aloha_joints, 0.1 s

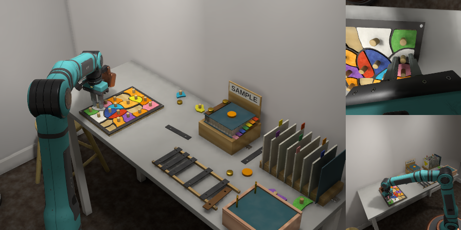R joints -42 10 101 0 69 29, 565 458 31, 0 0 -100, -22 97 0, 26. Base. Camera -379 -1063 1212, 55 60 -58, 72 -70 -4
[-0.737, 0.182, 1.763, 0.000, 1.198, 0.513, 0.24, 0.000, 0.000, 0.000]

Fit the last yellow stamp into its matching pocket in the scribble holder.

[-0.720, 0.172, 1.737, -0.004, 1.228, 0.524, 0.24, 0.000, 0.000, 0.000]
